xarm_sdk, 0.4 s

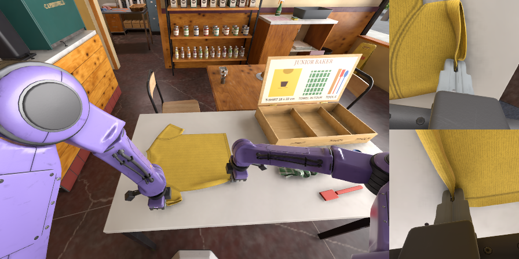R 444 -175 14, 1 0 -100, 100 5 1, 4. L 341 130 14, 1 0 -100, -100 -5 -1, 4. Base. Head 0 46. Camera 130 0 655, 70 0 -72, 0 -100 0
right.set_servo_cartesian([443.8, -175.3, 14.4, 179.6, 0.3, 93.0])
right.set_gripper_position(33)
left.set_servo_cartesian([341.4, 130.2, 14.4, -179.6, 0.1, -87.1])
left.set_gripper_position(32)
base.move(0.0, 0.0, 0.0)
head.move(0.0, 45.8)

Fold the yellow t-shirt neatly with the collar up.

right.set_servo_cartesian([423.9, -176.5, 22.7, 181.3, 0.1, 93.0])
right.set_gripper_position(0)
left.set_servo_cartesian([320.9, 129.8, 22.7, -182.8, -0.1, -87.0])
left.set_gripper_position(8)
